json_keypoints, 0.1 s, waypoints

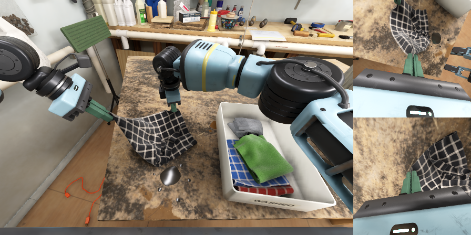R 597 12 96, 9 -7 -99, -98 -17 -8, 2. L 455 203 197, 12 -49 -87, -97 -24 0, 2. Base. Head 0 47. Camera 185 0 481, 68 0 -73, 0 -100 0
{"right": {"points": [585.9, 20.0, 215.2, 607.5, 13.9, 96.8, 586.1, 10.2, 95.1]}, "left": {"points": [440.9, 261.4, 300.4, 444.6, 200.3, 196.6, 465.7, 205.6, 196.5]}, "base": [0.0, 0.0, 0.000], "head": [0.000, 0.821]}

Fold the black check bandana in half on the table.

{"right": {"points": [575.8, 8.2, 255.0, 599.9, 3.0, 137.1, 580.8, -2.6, 135.2]}, "left": {"points": [441.0, 260.0, 328.1, 453.6, 202.5, 223.1, 472.0, 210.4, 222.9]}, "base": [0.2, -0.4, 0.000], "head": [0.000, 0.823]}
